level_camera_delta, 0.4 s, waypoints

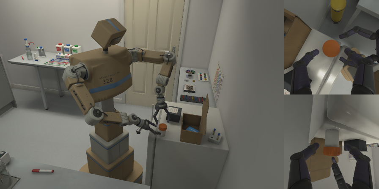R 143 929 1121, 80 55 25, -29 -1 96, 69, tips 0 -43 146, 0 43 147. L 181 875 1146, 12 91 -40, -95 -1 -31, 70, tips 0 44 146, 0 -43 147. Base. Camera 991, 2 49 87, 100 -4 0

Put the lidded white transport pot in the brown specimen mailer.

R500500500500500500499t500500500i500500500 L504533492500500500501t500501500i500500500 B500500500
